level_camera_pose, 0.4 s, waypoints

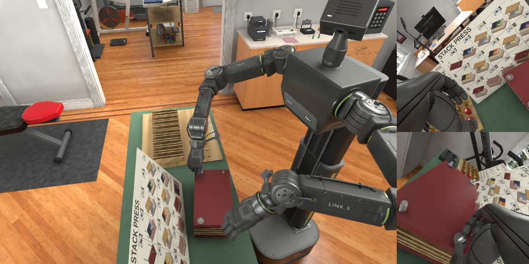R -8 812 633, 4 100 -2, -17 -1 -99, 10, tips 14 23 91, 15 53 92, 5 38 54, -9 36 48, -18 35 44. L 97 656 321, 0 100 0, 98 0 19, 34, tips 12 -16 104, 17 -62 106, 4 -62 105, -11 -63 102, -23 -65 92. Base. Camera 922, -1 68 74, 100 2 0
R498703408504600498483499401010t500500500i500500500m500500500r500500500l500500500 L524664330500600500598500519034t500500500i500500500m500500500r500500500l500500500 B500500500

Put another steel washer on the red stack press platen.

R498702408504600499482499402013t500498500i499503500r500499500l501499500 L524664330499600500598501519035m500499500 B500501500
